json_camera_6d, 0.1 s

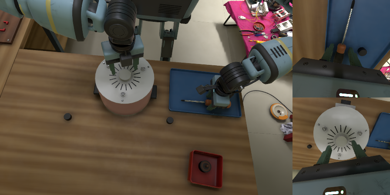R -73 -98 628, -7 40 92, 95 -25 18, 64. L 260 17 779, -6 40 92, 8 -91 40, 46. Base. Camera 730, 7 -40 -92
{"right": {"position": [-0.073, -0.098, 0.628], "rotation": [-0.296, -0.884, 0.361, 0.953, -0.247, 0.177], "gripper": 0.064}, "left": {"position": [0.260, 0.017, 0.779], "rotation": [-0.994, -0.104, -0.025, 0.085, -0.912, 0.400], "gripper": 0.046}, "base": [0.000, 0.000, 0.000]}

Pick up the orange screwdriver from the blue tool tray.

{"right": {"position": [-0.073, -0.097, 0.629], "rotation": [-0.295, -0.886, 0.358, 0.953, -0.246, 0.178], "gripper": 0.064}, "left": {"position": [0.260, 0.021, 0.786], "rotation": [-0.994, -0.104, -0.026, 0.085, -0.912, 0.402], "gripper": 0.046}, "base": [0.000, 0.000, 0.000]}
